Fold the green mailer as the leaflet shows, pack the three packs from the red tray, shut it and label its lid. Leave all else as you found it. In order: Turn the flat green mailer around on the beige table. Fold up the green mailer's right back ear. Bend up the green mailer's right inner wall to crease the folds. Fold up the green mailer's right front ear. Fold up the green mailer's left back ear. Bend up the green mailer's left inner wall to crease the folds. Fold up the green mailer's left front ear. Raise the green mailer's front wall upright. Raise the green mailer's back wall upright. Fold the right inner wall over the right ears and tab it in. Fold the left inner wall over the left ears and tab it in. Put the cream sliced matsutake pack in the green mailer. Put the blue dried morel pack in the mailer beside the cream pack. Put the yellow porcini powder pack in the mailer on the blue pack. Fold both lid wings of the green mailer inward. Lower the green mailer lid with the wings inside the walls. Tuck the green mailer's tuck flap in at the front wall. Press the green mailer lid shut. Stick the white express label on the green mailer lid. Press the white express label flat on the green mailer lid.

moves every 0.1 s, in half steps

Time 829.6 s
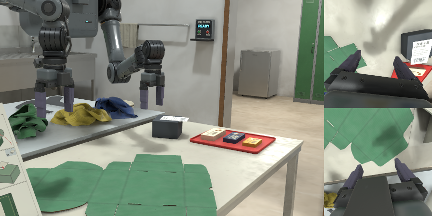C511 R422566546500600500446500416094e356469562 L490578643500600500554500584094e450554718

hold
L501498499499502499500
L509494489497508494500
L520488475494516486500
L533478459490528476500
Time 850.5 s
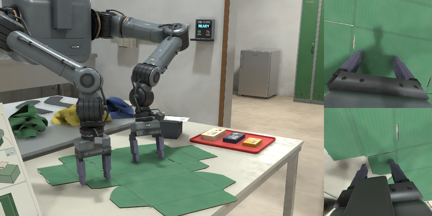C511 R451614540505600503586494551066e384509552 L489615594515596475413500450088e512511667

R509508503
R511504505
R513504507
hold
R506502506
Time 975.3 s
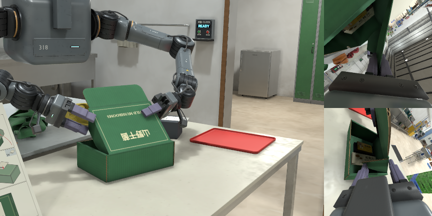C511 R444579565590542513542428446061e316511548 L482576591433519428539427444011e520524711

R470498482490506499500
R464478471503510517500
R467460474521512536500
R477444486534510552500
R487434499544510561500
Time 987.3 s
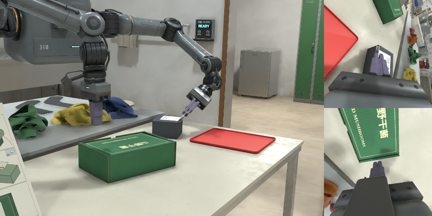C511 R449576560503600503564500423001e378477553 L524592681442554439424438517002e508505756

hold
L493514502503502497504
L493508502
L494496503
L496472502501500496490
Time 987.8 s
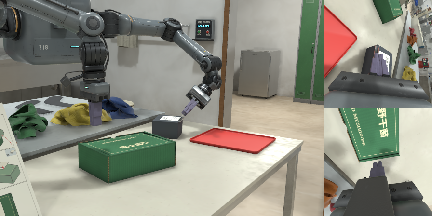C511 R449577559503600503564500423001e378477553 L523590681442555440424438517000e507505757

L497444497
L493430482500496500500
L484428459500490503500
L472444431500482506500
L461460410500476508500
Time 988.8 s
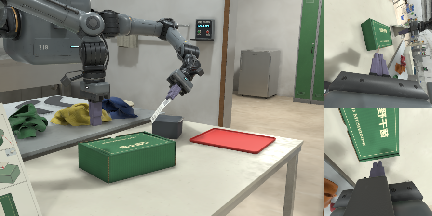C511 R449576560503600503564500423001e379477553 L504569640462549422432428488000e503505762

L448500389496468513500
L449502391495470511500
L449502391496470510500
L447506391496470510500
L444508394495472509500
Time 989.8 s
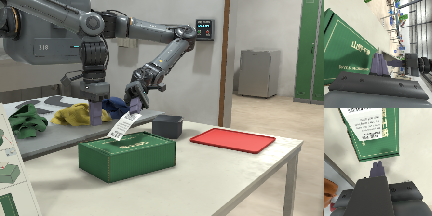C511 R449576560503600503564500423001e379477553 L475573583497538407459415467000e522513705

L472508457497490503500e490526438
L487506479
L497502494500498500500
hold
hold
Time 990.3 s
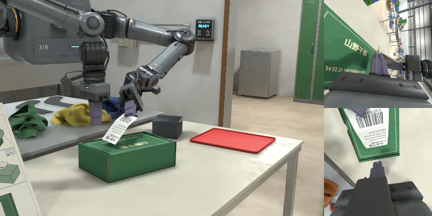C511 R449576560503600503564500423001e379477553 L473573579500537407461415466000e521517697

L500518500
R501502501 L501534501
R516516512 L507542507
R533528526 L516546515
R546538536499498501500 L522542518
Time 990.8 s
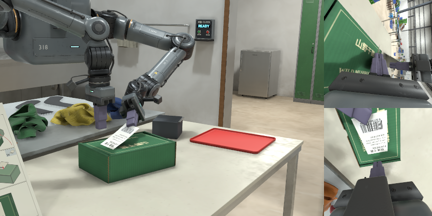C511 R454581563503600503565500424001e383479554 L475583581500537407461415466000e520522698

R548544537 L517536517e499510507
R537548530 L512530511
R526548519 L507520507
R513540510e517518508 L503512503
R504528504
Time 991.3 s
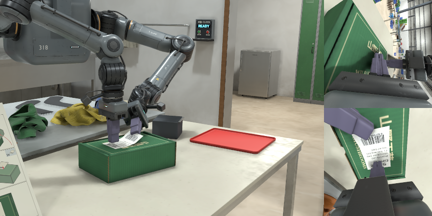C511 R461593569502600503565500424001e394488559 L477589584500537407461415466000e519524699

R500520500
R500518500
R500512500
L500500500500500500515
L500500500
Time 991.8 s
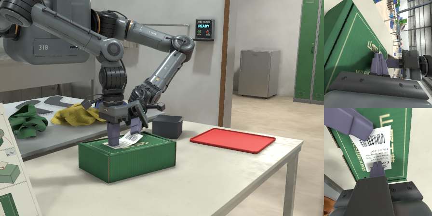C511 R461595570502600502565500424001e395489560 L478589583500537407460415466000e519524699

hold
hold
hold
hold
L504500504
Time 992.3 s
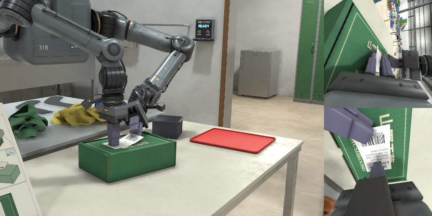C511 R461595569502600502565500424001e395489560 L478589583500537407461415466015e519524699

L522498518
L540494536500500500509
L559482551
L566470558500500500508e507458579
L569462561e501458592
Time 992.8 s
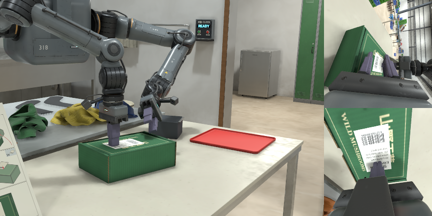C511 R461595569502600502565500424001e395489560 L490585594501537407461415466032e521518714

L568456556e491470599
L558462550e488474582
L543470539
L525484521
L509496505500500500503
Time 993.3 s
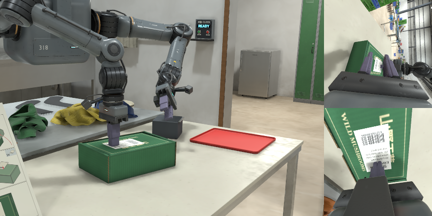C511 R461595569502600502565500424001e395489560 L503576606500537407461415466032e519511733

L500500500
hold
L500500500
hold
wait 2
R500494500
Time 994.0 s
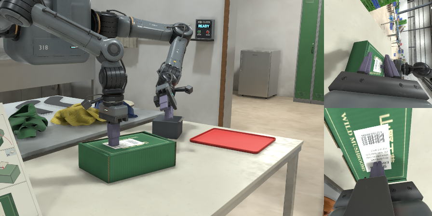C511 R461595569502600502565500424001e395489560 L503576605500537407461415466035e519511733

R504484504
R522484518
R536492532
R527502526
R509512508
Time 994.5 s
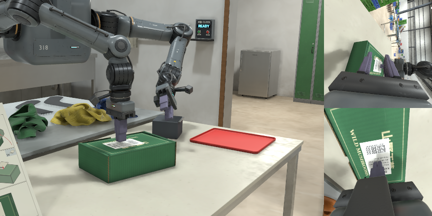C511 R467593574503600503565500424001e399489563 L503576606500537407461415466035e519511733

R499516499
R499516499
R500510500
R500504500
R501494501
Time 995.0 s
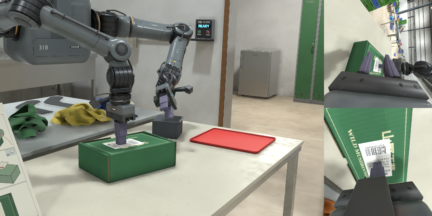C511 R467595574502600502565500424001e400491563 L503576605500537407461415466035e519511733

R504484504
R522484518
R537492530
R529504525
R510510510
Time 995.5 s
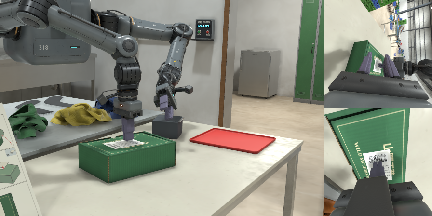C511 R473593579502600503565500424001e404491567 L503576606500537407461415466035e519511733

R499516499e503500503
R497516497e503502503
R500510500
R501504501
R500494503
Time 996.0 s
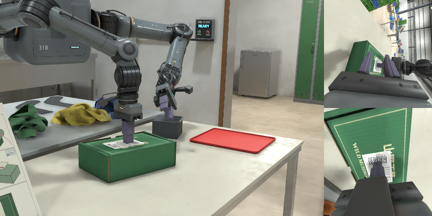C511 R472595579502600502565500424001e405491568 L503576605500537407461415466035e519511733

R504484504
R522484518
R535492530
R526504525
R510510507
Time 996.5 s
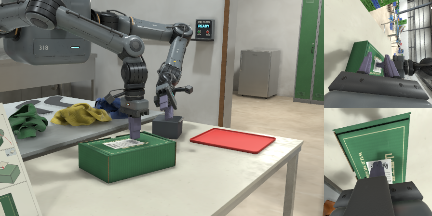C511 R478593584502600503565500424001e409492572 L503576606500537407461415466035e519511733

R500516497
R499516499
R500510503
R500502503
R501480501
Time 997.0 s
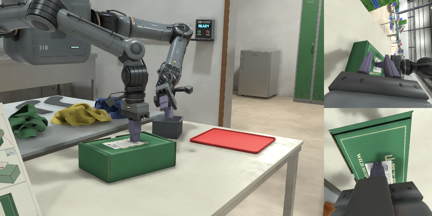C511 R478595583502600502565500424001e409493573 L503576605500537407461415466035e519511733

R499452499501500499514
R484430485
R467424471500500500528e458442471
R452428460
R444432452500500500523
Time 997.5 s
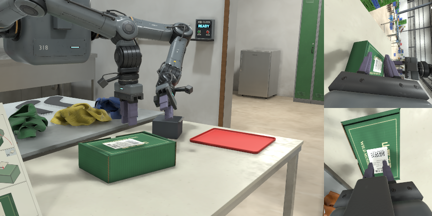C511 R473580579503600502565500424028e400481566 L503576605500537407461415466035e519511733

R441434449
R444438452501500501504
R451446459
R462458467e459468488
R478478482
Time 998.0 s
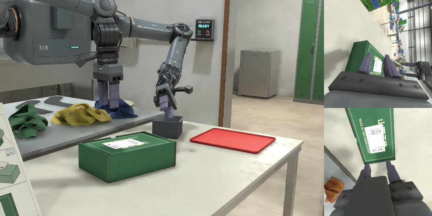C511 R458563566503600503565500424047e384470559 L503576605500537407461415466035e519511733

hold
hold
hold
R500500500
hold
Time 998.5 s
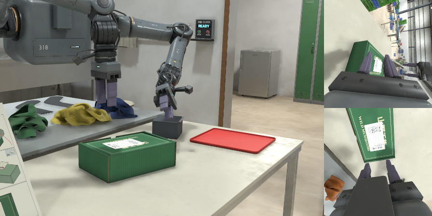C511 R456561565503600503565500424047e383469558 L503576605500537407461415466035e519511733

hold
hold
hold
hold
hold
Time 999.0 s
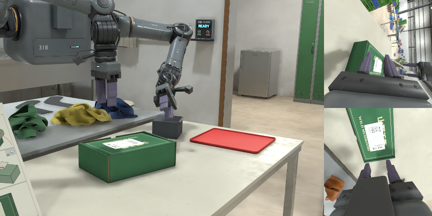C511 R456561565503600503565500424047e383469558 L503576605500537407461415466035e519511733

done
